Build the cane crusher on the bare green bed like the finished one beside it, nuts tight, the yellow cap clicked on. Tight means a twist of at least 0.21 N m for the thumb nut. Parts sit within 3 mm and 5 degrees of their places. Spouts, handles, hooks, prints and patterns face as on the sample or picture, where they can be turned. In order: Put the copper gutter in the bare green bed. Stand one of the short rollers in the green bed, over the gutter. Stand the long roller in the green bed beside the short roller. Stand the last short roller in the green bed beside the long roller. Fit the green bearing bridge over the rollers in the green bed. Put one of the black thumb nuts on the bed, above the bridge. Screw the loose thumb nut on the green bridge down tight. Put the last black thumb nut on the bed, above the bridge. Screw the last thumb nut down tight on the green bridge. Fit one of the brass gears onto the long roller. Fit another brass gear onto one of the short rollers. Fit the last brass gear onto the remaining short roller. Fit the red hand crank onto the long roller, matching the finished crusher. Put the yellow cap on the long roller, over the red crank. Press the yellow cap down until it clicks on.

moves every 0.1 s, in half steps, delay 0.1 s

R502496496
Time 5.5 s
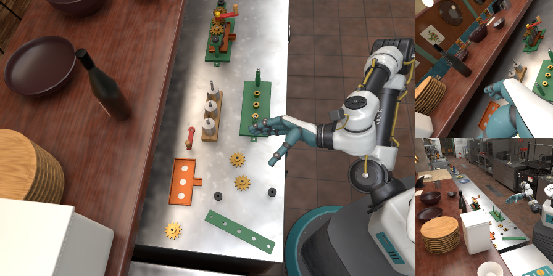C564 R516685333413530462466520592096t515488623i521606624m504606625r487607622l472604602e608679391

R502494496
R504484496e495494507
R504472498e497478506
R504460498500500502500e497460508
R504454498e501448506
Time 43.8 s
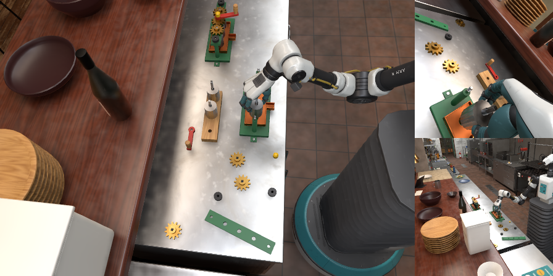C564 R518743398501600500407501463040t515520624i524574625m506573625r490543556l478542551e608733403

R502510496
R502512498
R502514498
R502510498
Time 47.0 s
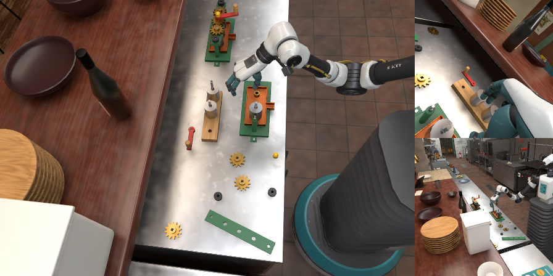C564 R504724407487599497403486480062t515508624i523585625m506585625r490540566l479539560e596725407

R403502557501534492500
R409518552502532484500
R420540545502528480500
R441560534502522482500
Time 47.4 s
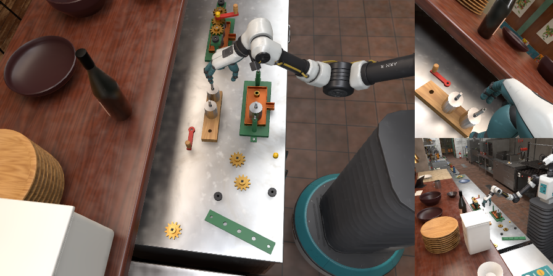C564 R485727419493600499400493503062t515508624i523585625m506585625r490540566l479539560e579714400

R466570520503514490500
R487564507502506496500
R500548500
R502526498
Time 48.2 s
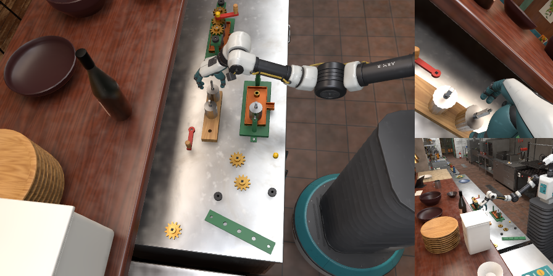C564 R479742423500600500401500511062t515508624i523585625m506585625r490540566l479539560e576712397

R504504498
R504512498
R504524496500502500500
R502530498
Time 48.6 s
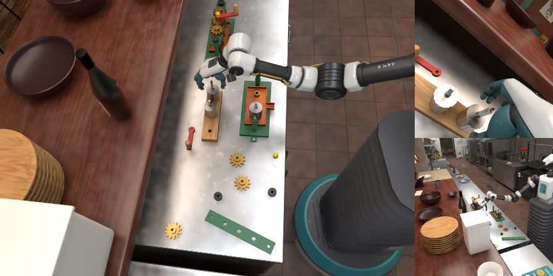C564 R479745423500600500401500511062t515508624i523585625m506585625r490540566l479539560e577713397

R502530498
R502520498
R504508496
hold
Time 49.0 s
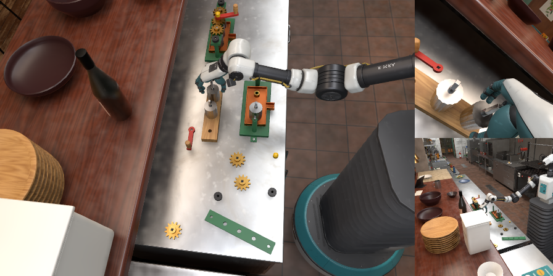C564 R479750423500600500401500512062t515508624i523585625m506585625r490540566l479539560e578714396

R502496498
Rt500506500i500494500m500494500
Rt500512500i500488500m500488500
Rt500512500i500488500m500488500
Rt500511500i500488500m500488500
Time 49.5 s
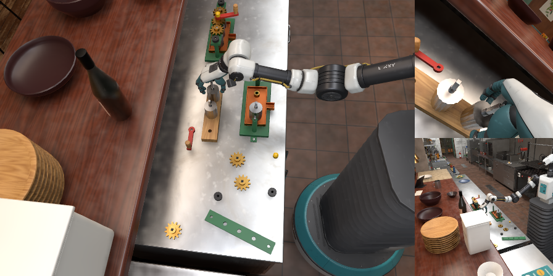C564 R479750423500600500401500512046t515516625i523577626m506577625r490540566l479539560e578714396

Rt501504499i500498499m500498499
Rt502519496i499492498m500493497r500500497l500501498
Rt503533490i498486496m500487494l501500497
Rt503536489i498483496m500485495r500500497l501501497
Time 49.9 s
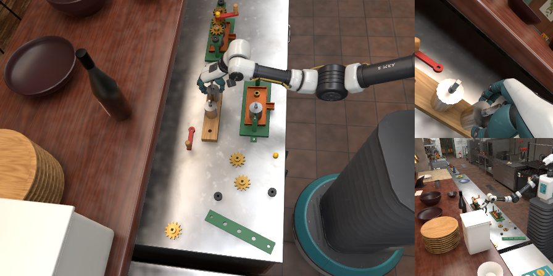C564 R479750423500600500401500512041t515518624i524574625m506574625r490540565l478539559e578714396

Rt504537488i498480495m500482494r500500497l501501497
Rr500500497
Rt504536488r500500497l500500498
Ri498480495r500500497l500500498
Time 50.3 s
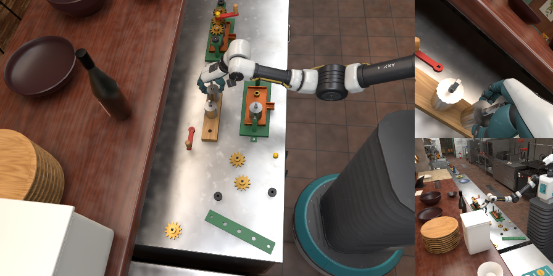C564 R479750423500600500401500512040t515519624i524574625m506573625r490540561l479540555e578714396

hold
Rr500501497l500501498
hold
hold
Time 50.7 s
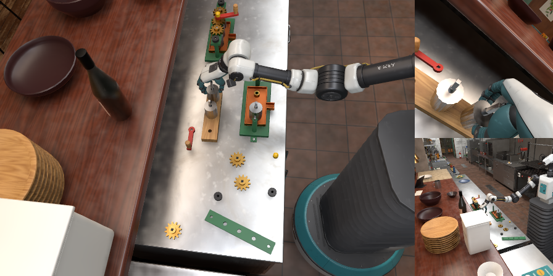C564 R479750423500600500401500512040t515519624i524574625m506573625r490541557l479541552e578714396

Rr499501499l500501498
R504494496
hold
Rr500501499
R502494498
hold
R502488498
R502480498
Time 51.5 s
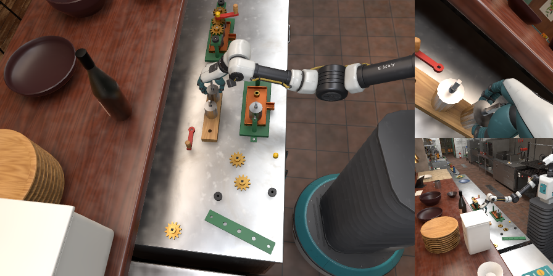C564 R479750423500600500401500512040t515519624i524574625m506573625r490543556l478542550e578714396

R506460497
R512438497500498502500
R535434488500494502500
R570450478500488500500
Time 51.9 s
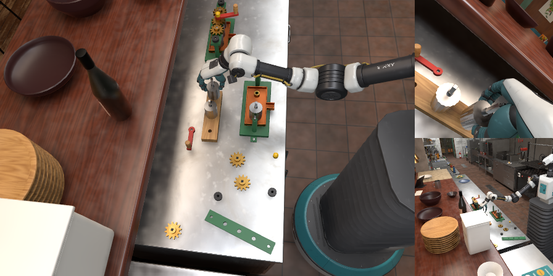C564 R481742422499600500401499510040t515519624i524574625m506573625r490543556l478542550e579715398

R599470469500484498500
R613480466500482498500
R615484466500482500500
R615490466500482500500
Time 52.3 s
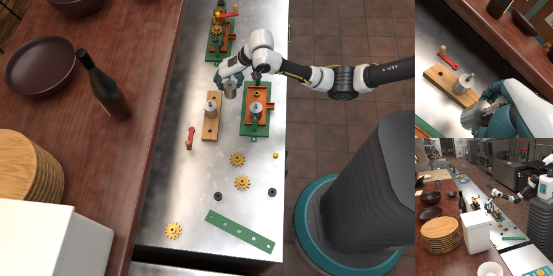C564 R501738416499600501400499499040t515519624i524574625m506573625r490543556l478542550e595726404

R603496467500482498500
R586502473500486498500
R560510480500490498500
R533516488
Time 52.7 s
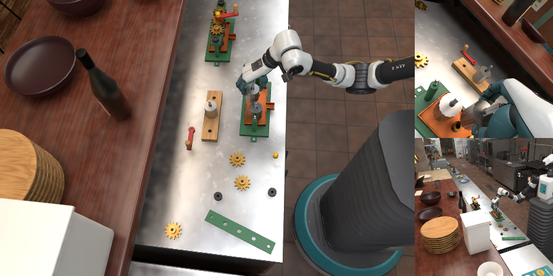C564 R519739411499600501401499490040t515519624i524574625m506573625r490543556l478542550e611731411

R512514495
hold
R502498498
Rt505536488r500501500
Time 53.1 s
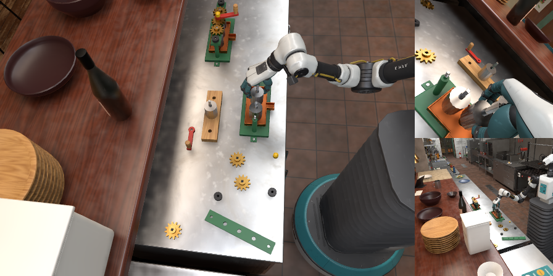C564 R520741411500600501401500489040t515519624i524574625m506573625r490543556l478542550e613732411

hold
hold
hold
R500494498
hold
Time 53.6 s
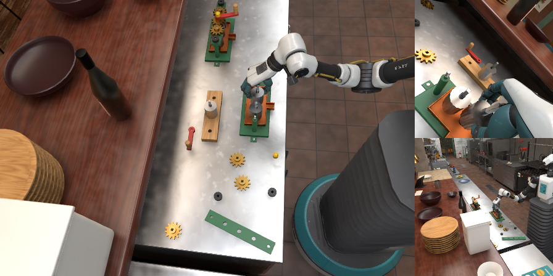C564 R520741411500600501401500489040t516519624i524574625m506573625r490543556l478542550e613732411

hold
hold
R502496498500496500500
R502500498
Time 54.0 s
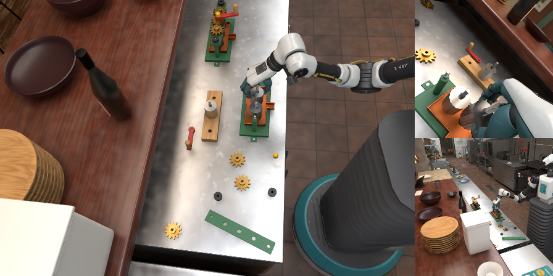C564 R520742411500600501401500488040t516519624i524574625m506573625r490543556l478542550e613732411

R502504500500496500500
R502506500
R502508498500498500500
R502512496
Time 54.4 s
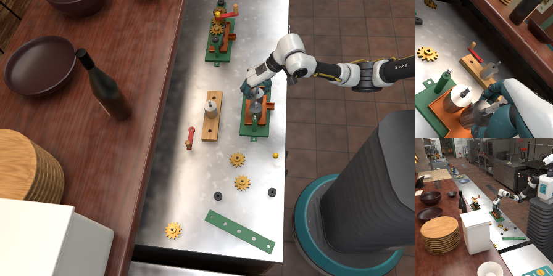C564 R520744411500600501401500486040t516519624i524574625m506573625r490543556l478542550e614732412

R502514498
R502512498
R502506498
hold
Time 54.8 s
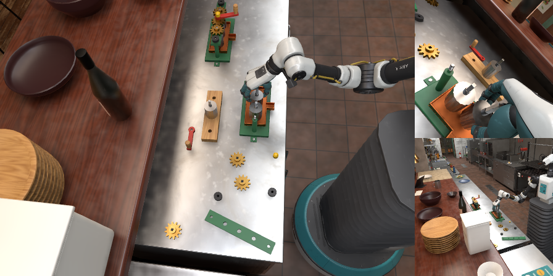C564 R520748411500600501401500486040t516519624i524574625m506573625r490543556l478542550e615733411

hold
R502498498t502528492i498484497m500487496
R502496498t500510498i499495499m500496499
Rt500499500i500501500m500501500
Rt500497500i500503500m500503500
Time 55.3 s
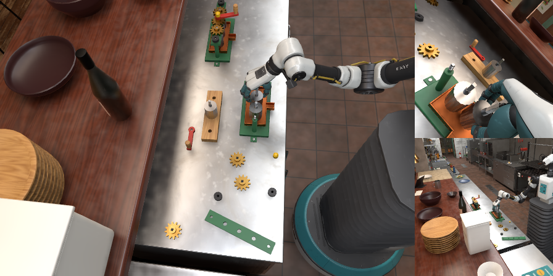C564 R520747411500600501401500486041t516518624i524575625m506574625r490543556l478542550e615733411

Rt500495500i500505500m500504500
Rt500491500i500509500m500509500r500498503l500498504
Rt500494500i500506500m500507500r500499503l500499503
Rt500498500i500502500m500504500r500498506l501498506
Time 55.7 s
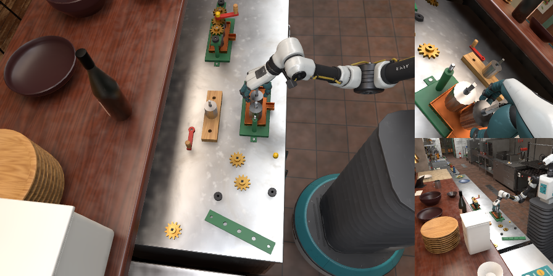C564 R520747411500600501401500486056t516511624i524582625m506581625r490542558l478541552e615733411

Rr500499504l501499503
Rm500499500l500500502
Rr500500502l500500502
Rr500500502
Rr500500502
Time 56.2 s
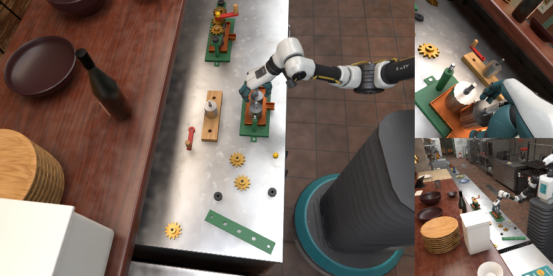C564 R520747411500600501401500486057t516511624i524583625m506582625r490541564l478539558e615733411

Rr500500502l500500502
R502492498
R502482498t499501500
R500464498r500499501l501500500
R500444498
R496422496
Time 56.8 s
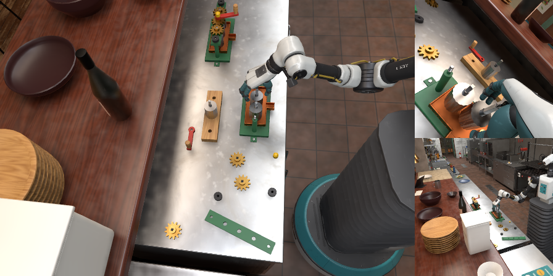C564 R520743411500600501401500486057t515511624i524583625m506582625r490540566l479539559e613731413

R485404494498500504500
R461408490497500512500t500497500i500503500m500503500
R430430485496500521500
R406458482496500523500
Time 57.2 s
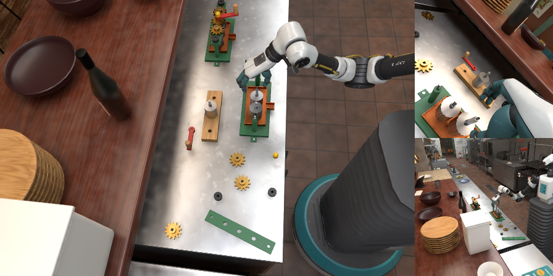C564 R514727410495600499401495486059t515510624i524584626m506583625r490540566l479539559e602727412

R393478479498498516500
R389494482501500506500
R387504482503500492500
R395522481504500483500
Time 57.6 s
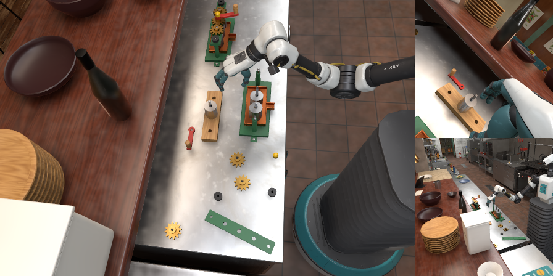C564 R493723407487599498402487486062t515509624i524586625m506585625r490540566l479539559e584720398

R412546481504500481500
R438568486504500483500
R469576493
R492566497
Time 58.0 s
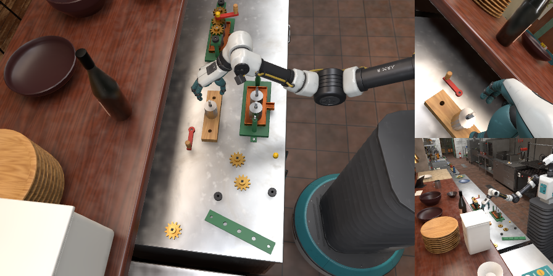C564 R477733404500600500401500485062t515509624i524586625m506585625r490540566l479539559e573711390

R502548500
R504526500
hold
hold
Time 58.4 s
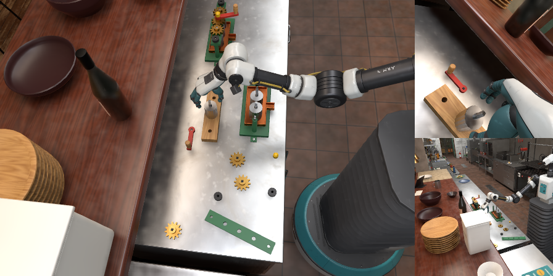C564 R476742404500600500401500485062t515509624i524586625m506585625r490540566l479539559e575713389

hold
R500504498
R500512500500500498500
R502524500
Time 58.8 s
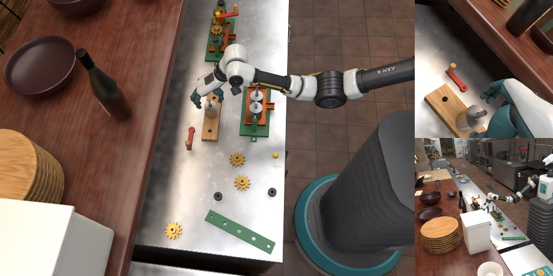C564 R476743404500600500401500485062t515509624i524586625m506585625r490540566l479539559e575713389

R502528500
R502528498
R502518498
R502508498
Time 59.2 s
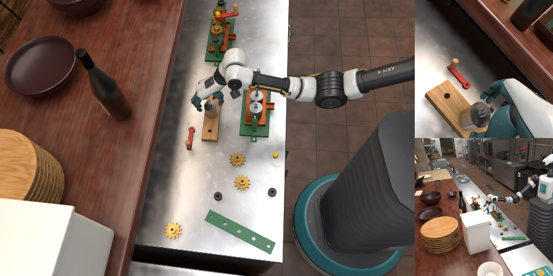C564 R476749405501600500401501485062t515509624i524586625m506585625r490540566l479539559e575713389

hold
hold
Rt500506500i499494500m500494500
Rt500512500i499488500m500488500
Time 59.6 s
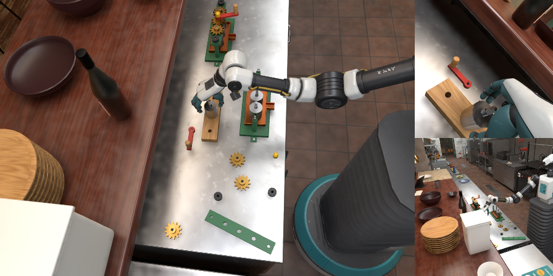C564 R476750405501600500401501485060t515510624i524584626m506584625r490540566l479539559e575713389

Rt500512500i500488500m500488500
Rt500511500i500488500m500488500
Rt501502500i500500499m500500499
Rt502516496i499494498m500495497r500501498l500500498
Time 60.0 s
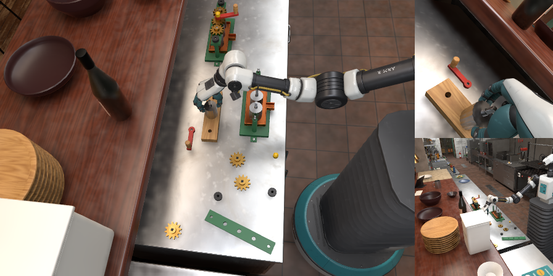C564 R476750405501600500401501485043t515516625i524575625m506574625r490540566l479539559e575713389

Rt503530491i498488496m499489495r500500497
Rt503536489i498484497m499485495r500500497l500500497
Rt503533489i498483496r500500497
Rt503535488i498479495m500482494r500500497l501501498
Rr500500497l501501498
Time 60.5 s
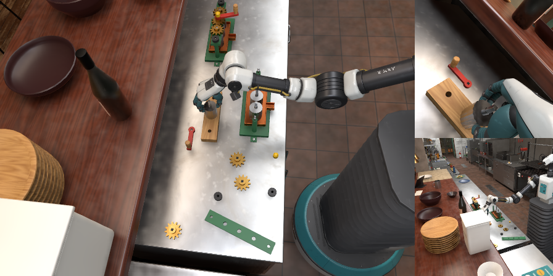C564 R476750405501600500401501485040t515520624i523575625m505573624r490540562l479539556e575714389

Rr500500497l501501498
hold
Rt503536488i498480495r500501497l500500498
hold
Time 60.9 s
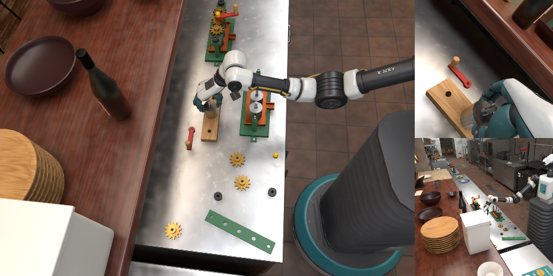C564 R476750405500600500401500485040t515519624i523574625m506573624r491540559l479541553e575714389

hold
R504494496r499501499l500501499
hold
hold
Rr500501499l500501499
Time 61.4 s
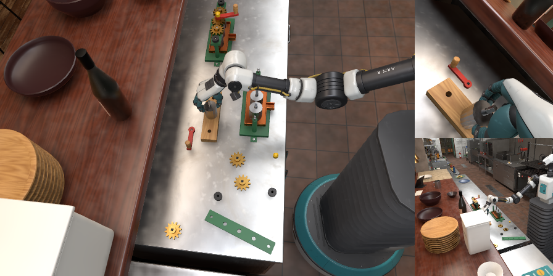C564 R476750404501600500401501485040t515519624i523574625m506573625r490542556l478542551e575714389

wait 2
R502484498
R504470500
R507448505
R514436517
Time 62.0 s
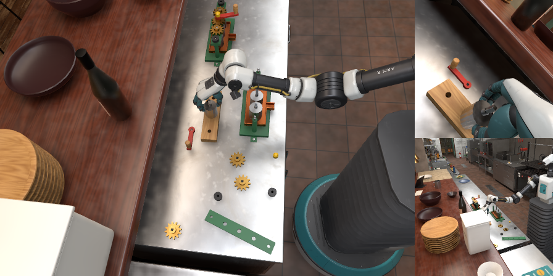C564 R477746405501600500401501485040t515519624i523574625m506573625r490542556l478542551e575713389

R531442547
R552460577
R568478595
R578484590
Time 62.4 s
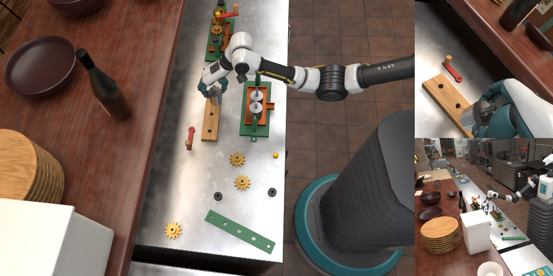C564 R485739418500600500401500485040t515519624i523574625m506573625r490542556l478542551e581715401

R592484569
R605486541
R613488508
R613492486
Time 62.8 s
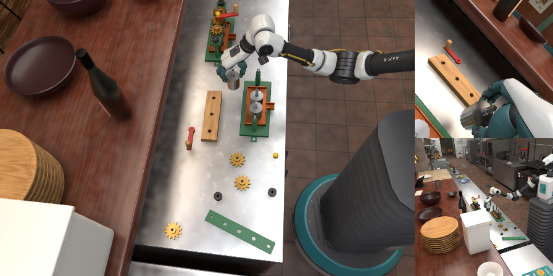C564 R505737428500600500401500485040t515519624i523574625m506573625r490542556l478542551e600721418

R600498475500502500500
R582504475
R550512483
R521516490
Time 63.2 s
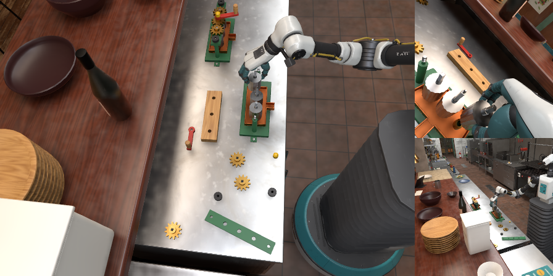C564 R521739424500600501401500486040t515519624i523574625m506573625r490542556l478542551e618722428

R504510496
R500502498500500498500
hold
hold
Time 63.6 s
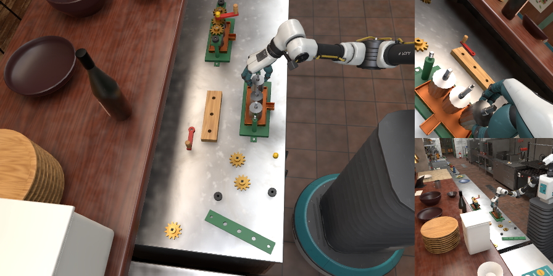C564 R521741424501600500401501486040t515519624i523574625m506573625r490542556l478542551e619722428

hold
R502496498498500500500
R500500498
R502504498498500500500
R502506498
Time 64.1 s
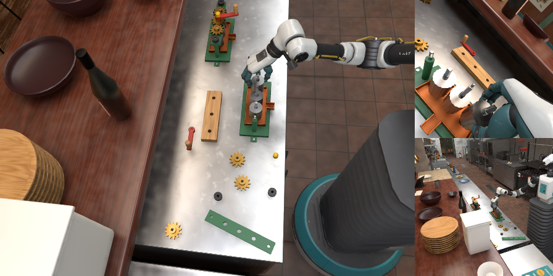C564 R521742424501600499401501486040t515519624i523574625m506573625r490542556l478542551e619722428

R502510498
R502514498
R502514496
R502510498
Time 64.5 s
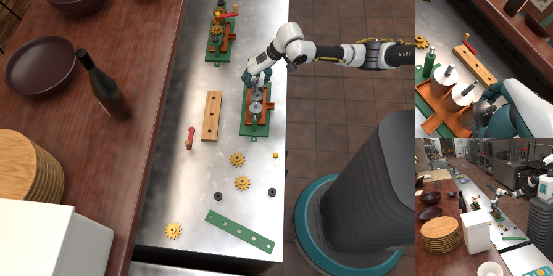C564 R521746424501600499401501486040t515519624i523574625m506573625r490542556l478542551e620724427

R502504498
hold
Rt502536488m500483495r500501500
hold
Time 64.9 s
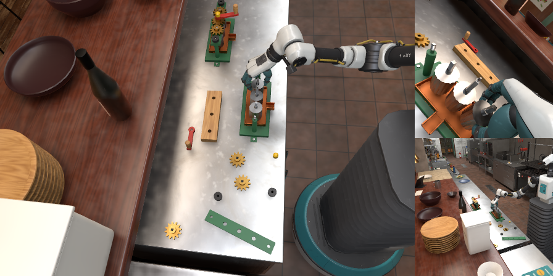C564 R521747424501600499401501486040t514519624i523574625m506573625r490542556l478542551e621724426

hold
R502496498t502519496i499490498m500491497
Rt501500500i499500500m500499500r500499500
R502494498t501498500i500502500m500502500
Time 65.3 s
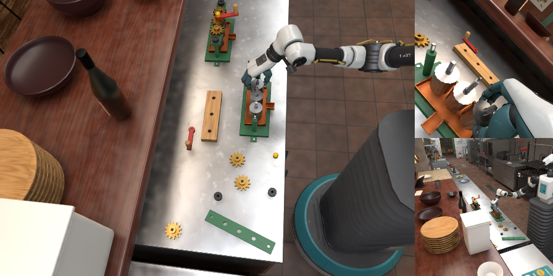C564 R521747424500600499401500486043t514517624i523575625m506574625r490542556l478542551e621724426

Rt501496500i500504500m500504500
Rt501491500i500509500m500509500r500499502l500499501
Rm500508500l501498505
Rt501496500i500503500m500504500r500499506l500499503
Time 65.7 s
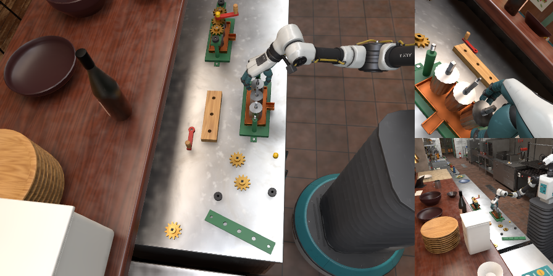C564 R521747424501600499401500486058t515510624i523583625m506582625r490541558l478541553e621724426

Rt500501500r500499504l500498505
Rt500502500l500499504
Ri500499500r500500502
hold
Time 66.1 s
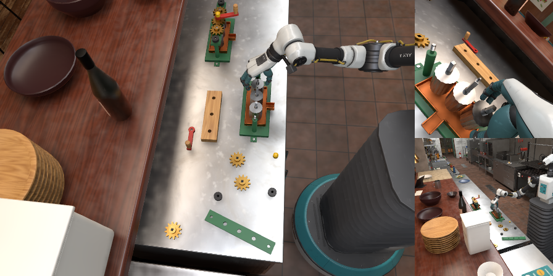C564 R521747424501600499401501486057t515511624i523583625m506583625r490540563l478540558e621724426

Rr500500502l501500501
Rr500500502
Rl500500501
Rr500500502
R500498498
R500500498
hold
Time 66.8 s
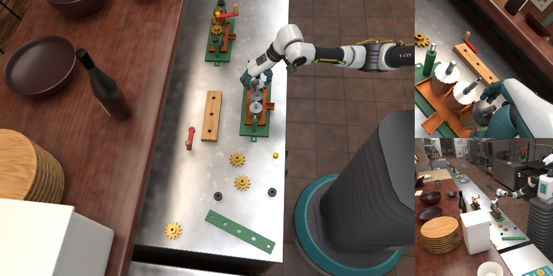C564 R521747424501600499401501486057t515511624i523582625m506583625r490540566l478540559e620724426

hold
hold
R500488496
R500474496
R500452498
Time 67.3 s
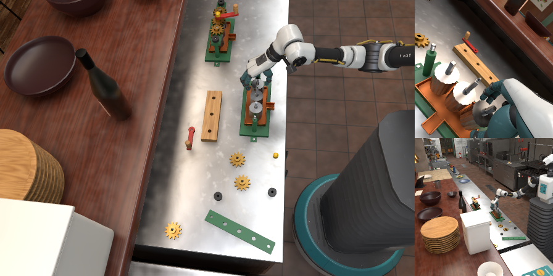C564 R521746424501600499401500486057t515511624i523582625m506583625r490540566l478540559e620724427

R500434496500498500500
R496414484499494506500
R488408467497490512500t500502500i500499500m500499500
R480422446494484521500t500506500i500497500m500497500r500500499l501500499
